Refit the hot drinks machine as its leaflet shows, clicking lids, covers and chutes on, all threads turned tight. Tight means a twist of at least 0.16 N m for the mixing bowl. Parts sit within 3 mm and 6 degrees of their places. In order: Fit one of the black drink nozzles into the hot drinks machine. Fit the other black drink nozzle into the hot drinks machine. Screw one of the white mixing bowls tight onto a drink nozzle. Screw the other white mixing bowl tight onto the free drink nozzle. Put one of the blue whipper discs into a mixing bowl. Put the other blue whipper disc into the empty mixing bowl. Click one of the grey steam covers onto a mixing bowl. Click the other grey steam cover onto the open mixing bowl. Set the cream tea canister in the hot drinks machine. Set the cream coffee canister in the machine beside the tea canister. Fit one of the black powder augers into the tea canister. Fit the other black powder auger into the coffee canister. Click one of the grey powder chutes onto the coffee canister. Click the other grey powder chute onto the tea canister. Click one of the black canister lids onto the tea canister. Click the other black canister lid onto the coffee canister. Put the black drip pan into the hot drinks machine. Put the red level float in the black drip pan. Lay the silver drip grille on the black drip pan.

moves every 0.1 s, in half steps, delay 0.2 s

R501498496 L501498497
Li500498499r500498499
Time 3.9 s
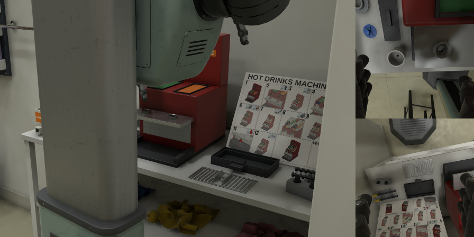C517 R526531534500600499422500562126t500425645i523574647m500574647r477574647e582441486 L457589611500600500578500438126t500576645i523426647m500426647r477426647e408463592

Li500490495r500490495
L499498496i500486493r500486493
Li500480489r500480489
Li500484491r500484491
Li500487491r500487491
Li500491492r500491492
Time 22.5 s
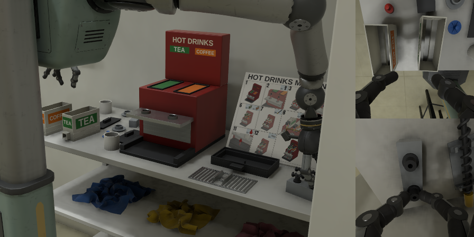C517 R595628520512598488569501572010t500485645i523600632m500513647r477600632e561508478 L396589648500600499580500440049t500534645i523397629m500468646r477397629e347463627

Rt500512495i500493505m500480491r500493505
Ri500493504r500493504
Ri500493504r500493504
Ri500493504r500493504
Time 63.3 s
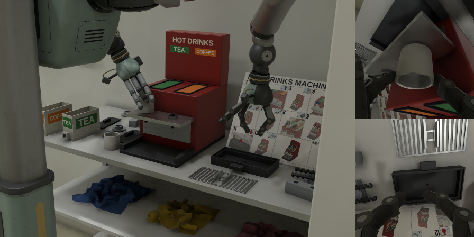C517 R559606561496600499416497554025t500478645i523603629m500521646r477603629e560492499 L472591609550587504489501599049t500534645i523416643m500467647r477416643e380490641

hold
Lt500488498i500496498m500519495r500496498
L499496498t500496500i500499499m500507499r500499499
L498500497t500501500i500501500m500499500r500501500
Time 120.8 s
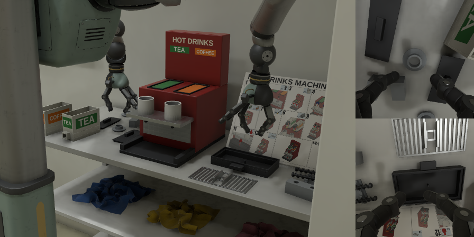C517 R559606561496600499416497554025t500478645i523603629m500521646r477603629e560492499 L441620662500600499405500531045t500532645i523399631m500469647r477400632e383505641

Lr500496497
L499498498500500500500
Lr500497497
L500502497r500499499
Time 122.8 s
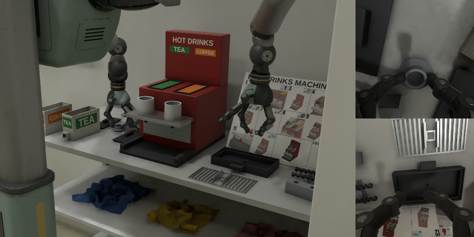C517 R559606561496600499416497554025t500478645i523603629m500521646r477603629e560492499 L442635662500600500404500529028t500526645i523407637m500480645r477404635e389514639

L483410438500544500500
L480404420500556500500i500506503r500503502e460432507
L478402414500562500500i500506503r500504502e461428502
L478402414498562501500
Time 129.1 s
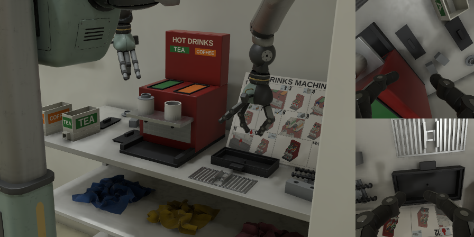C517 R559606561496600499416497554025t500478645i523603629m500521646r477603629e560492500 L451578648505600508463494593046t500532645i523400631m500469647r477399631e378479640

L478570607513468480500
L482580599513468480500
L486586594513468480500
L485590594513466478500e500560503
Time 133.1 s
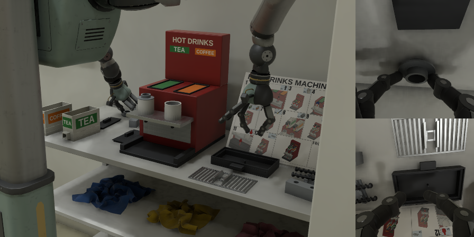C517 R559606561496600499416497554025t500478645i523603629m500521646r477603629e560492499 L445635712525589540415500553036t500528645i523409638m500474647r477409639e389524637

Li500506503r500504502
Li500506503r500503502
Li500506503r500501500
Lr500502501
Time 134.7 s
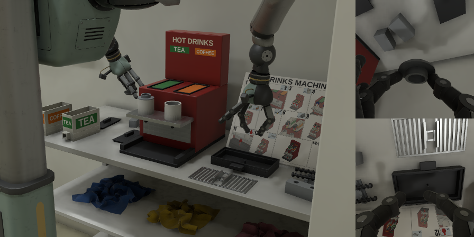C517 R559606561496600499416497554025t500478645i523603629m500521646r477603629e560492500 L452601683538589524448499585036t500528645i523423645m500474647r477422645e365496640

L526424408497538500500
L527436400497536500500
L531448392499530498500
L534468386500522500500
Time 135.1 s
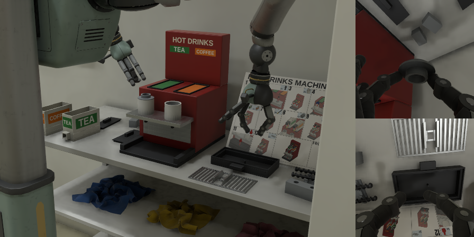C517 R559606561496600499416497554025t500478645i523603629m500521646r477603629e560492499 L458584664543590511475500597036t500528645i523423645m500474647r477422645e360486639

L535482383500518500500e536484505
L536490382499514498500e545488506
L536496382500512497500e555494506
L539500383500512497500e569494505
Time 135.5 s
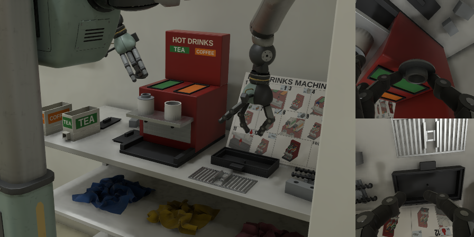C517 R559606561496600499416497554025t500478645i523603629m500521646r477603629e560492500 L465576639545589503494500600036t500528645i523423645m500474647r477422645e364482639

L551502389499510498500
L564506399499506498500
L575514406499504498500
L583518415e622508483
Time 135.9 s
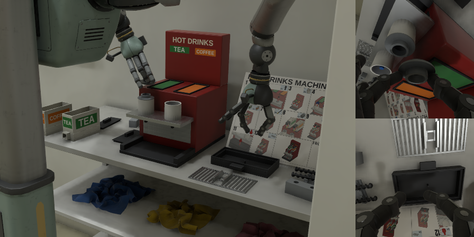C517 R559606561497600499416498554025t500478645i523603629m500521646r477603629e560492500 L475576614546589499502500600036t500528645i523423645m500474647r477422645e379480640

L569524435
L541530461
L517526482
L500512497
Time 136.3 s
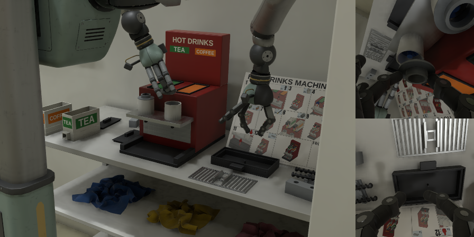C517 R559606561496600499416497554025t500478645i523603629m500521646r477603629e560492500 L492580597546589498504500600036t500528645i523423645m500474647r477422645e404482637

hold
hold
hold
L500510497
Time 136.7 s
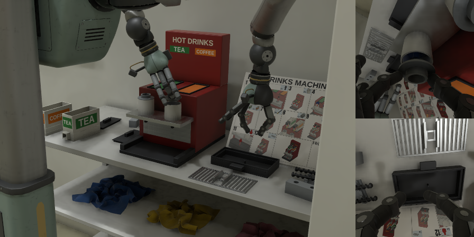C517 R559606561497600499416497554025t500478645i523603629m500521646r477603629e560492500 L495584595547589498504500600036t500528645i523423645m500474647r477422645e408485636

L500522497
L496524498
L496522498
L496522498
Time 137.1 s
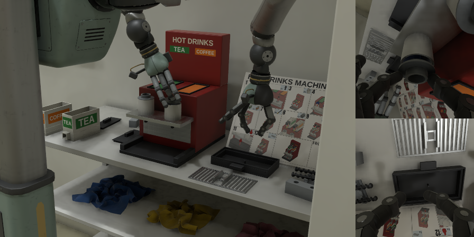C517 R559606561496600499416497554025t500478645i523603629m500521646r477603629e560492500 L495587594546589498504500600036t500528645i523423645m500474647r477422645e408488636

L492524499
L493524500
hold
hold
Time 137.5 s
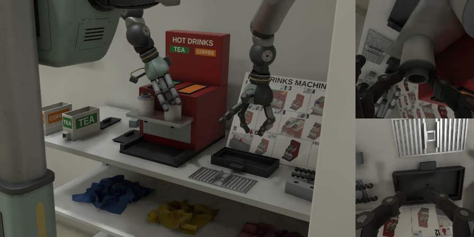C517 R559605561497600499416497554025t500478645i523603629m500521646r477603629e560492500 L496589594548588498503500600034t500528645i523423645m500476646r477422645e408490636

L494508499500500503500
L496496498500500500500
L498492497
hold
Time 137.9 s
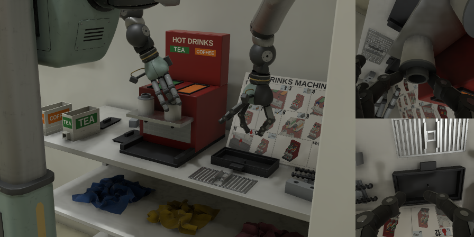C517 R559606561496600499416497554025t500478645i523603629m500521646r477603629e560492500 L496589594548588498503500600034t500528645i523423645m500475646r477422645e408490636

hold
hold
L498496497t500479493m500531487
Lt500484495i500493497m500523491r500494497
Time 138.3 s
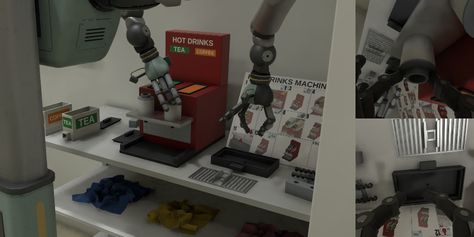C517 R559606561496600499416497554025t500478645i523603629m500521646r477603629e560492499 L496589594548588498503500600034t500528645i523423645m500476646r477422645e408490636

L496498498t500495498i500483491m500508497r500484490
Lt500502500i500480489m500496500r500482489
Lt500504500i500484489m500494500
Li500490492r500489492
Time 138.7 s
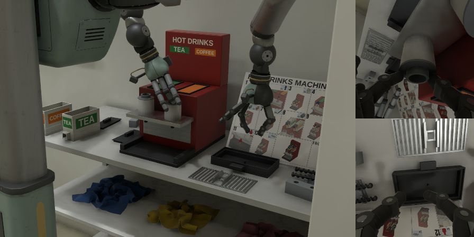C517 R559606561496600499416497554025t500478645i523603629m500521646r477603629e560492499 L496589594548588498503500600035t500528645i523412640m500476646r477413641e408490636

L497498500t500503500i500496497r500492494
Li500494495m500499500r500494495
Lt500501500i500496496
Lt500499500i500497497
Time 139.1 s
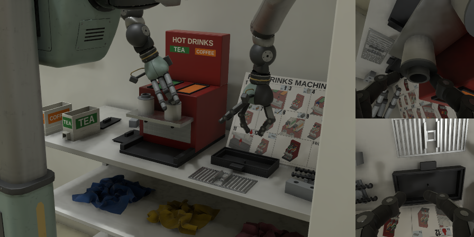C517 R559606561496600499416497554025t500478645i523603629m500521646r477603629e560492499 L496588594548588498503500600043t500531645i523402633m500470646r477399631e408490636

Lt500499500
hold
hold
hold
hold
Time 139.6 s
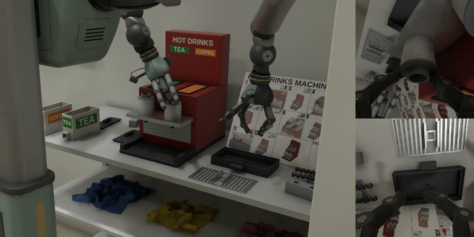C517 R559606561496600499416497554025t500478645i523603629m500521646r477603629e560492500 L496589594548588498503500600043t500531645i523398629m500470646r477397629e408490636

L496500501
hold
hold
L497498500
Le502494499
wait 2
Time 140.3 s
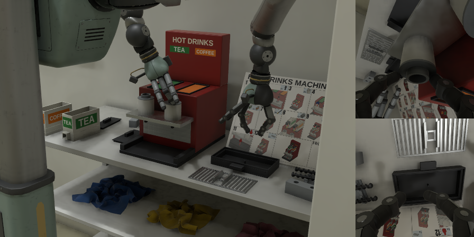C517 R559606561496600499416497554025t500478645i523603629m500521646r477603629e560492500 L496589594548588498503500600043t500531645i523398629m500470646r477397629e408489636

L490474503500498500500
L477450512498494504500t500502500m500498500
L444452532493486508500t500506500m500494500
L413468551490478513500t500509500m500491500e418468517
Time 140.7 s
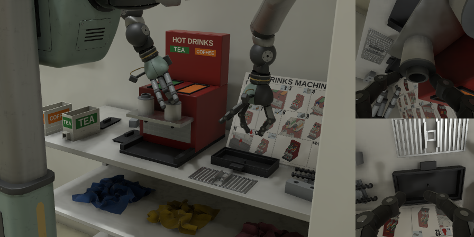C517 R559606561496600499416497554025t500478645i523603629m500521646r477603629e560492500 L495587594548588499503500600043t500531645i523398629m500470646r477397629e408488636

L397476560488472517500t500511500m500489500e406472515
L397482563488470517500t500509500e409478509
L397488563490470517500
L399494562490470517500
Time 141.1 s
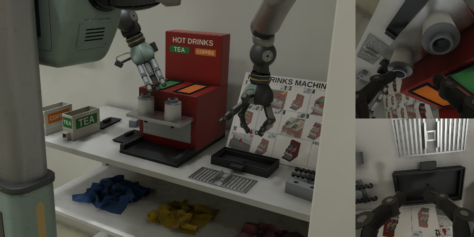C517 R559606561496600499416497554025t500478645i523603629m500521646r477603629e560492500 L476578606539592499484507598060t500539645i523398629m500461646r477397629e386479640

L397502560490470517500
L397506563492470516500e418500491
L399518562493470518500
L400530560493470518500
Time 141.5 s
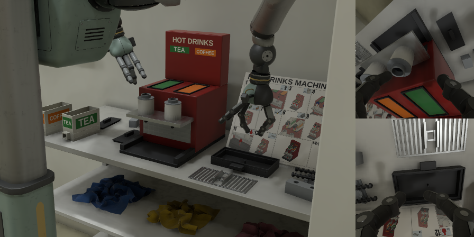C517 R559606561496600499416497554025t500478645i523603629m500521646r477603629e560492500 L456578618529596500464511593067t500543645i523398629m500458646r477397629e370479639

L407542556495468516500
L409552556498468517500e457540493
L413558553499470518500
L414560552498470517500e471540494
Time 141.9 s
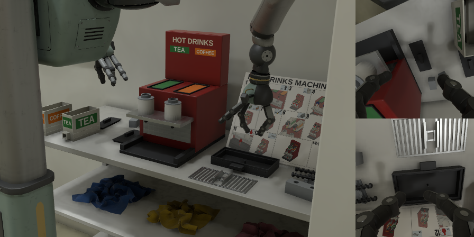C517 R559606561496600499416497554025t500478645i523603629m500521646r477603629e560492500 L432585632516599500439510579067t500543645i523398629m500458646r477397629e352485636

L417560550499470516500e475544494
L422560546498472514500e486536495
L447556530498482511500e501526502
L477546512501492504500e509516506
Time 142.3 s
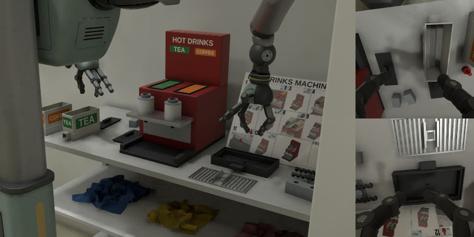C517 R559606561497600499416497554025t500478645i523603629m500521646r477603629e560492500 L415597642505600500424503565067t500543645i523398629m500458646r477397629e346492635

L494528502
hold
L500498497
hold
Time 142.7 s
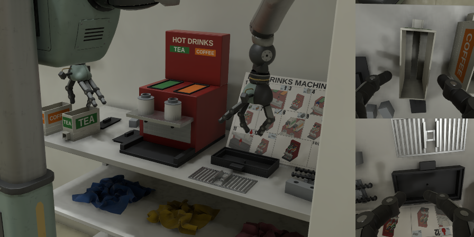C517 R559606562497600499416497554025t500478645i523603629m500521646r477603629e560492500 L408608647500600499419500558067t500543645i523398629m500458646r477397629e346496635

hold
hold
L500498497
L502498496
hold
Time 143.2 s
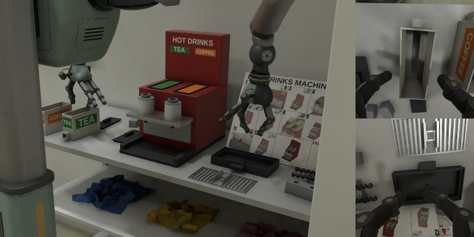C517 R559606561497600499416497554025t500478645i523603629m500521646r477603629e560492500 L408608647500600500419500558067t500543645i523398629m500458646r477397629e346496635

L500498497
hold
hold
L499518498
L499538498t500498500m500502500
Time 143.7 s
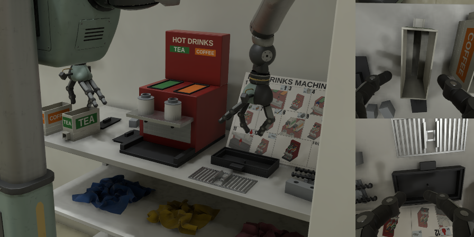C517 R559606561497600499416497554025t500478645i523603629m500521646r477603629e560492500 L408607647500600500419500558067t500543645i523398629m500458646r477397629e346496635

L497546500t500495500m500505500
L497540500500498500500t500491500m500509500e512530503
L499524498t500493500m500507500e506524501
Li500501501m500507500r500501501
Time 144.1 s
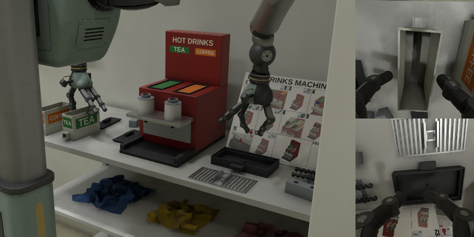C517 R559606561497600499416497554025t500478645i523603629m500521646r477603629e560492500 L408615647500600500419500558063t500541645i523398629m500461646r477397629e348499636

Lt500491499i500505504m500513498r500505504
Lt500485497i500506505m500522495r500506505
Lt500485497i500506505m500522494r500506505
Lt500481496i500506505m500525493r500506505
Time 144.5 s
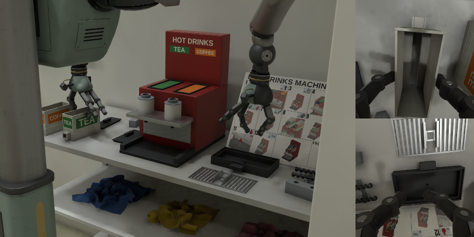C517 R559606561497600499416497554025t500478645i523603629m500521646r477603629e560492500 L408618647500600500418500558052t500536645i523400631m500467646r477400631e349502636

Li500506505r500506505
Li500507505r500507505
L499492498i500507504m500525493r500507505
L503468498i500506504r500504503
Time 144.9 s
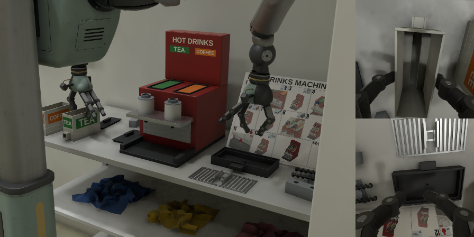C517 R559606561497600499416497554025t500478645i523603629m500521646r477603629e560492500 L408618647500600500418500558050t500535645i523408638m500468646r477407637e349502636

L512438496i500506504r500504502
L532414493i500507504r500501501
L556402488500498500500i500503502
L573396487r500502501e555456516
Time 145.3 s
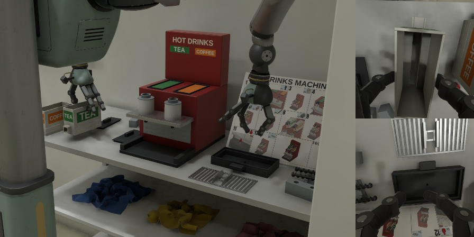C517 R559606561497600499416498554025t500478645i523603629m500521646r477603629e560492500 L411606646500600500418500558050t500535645i523415642m500467646r477413641e348498636

L578394487i500501500r500501500e568446517
L581392484500498500500i500500499e574430512
L582394483r500502501e579416505
L585402483500498500500i500502501r500504502e590410497
